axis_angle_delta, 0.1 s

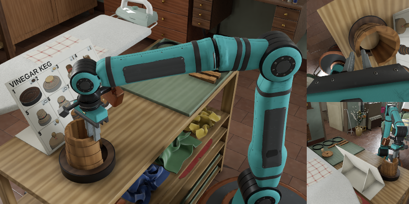R 506 415 166, 0 0 -100, 100 -8 0, 21. Camera -172 965 938, 49 -63 -60, -79 -62 0

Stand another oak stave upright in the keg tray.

position: 0.5 -3.4 2.7; rotation: -0.25 0.31 -0.92 4.2
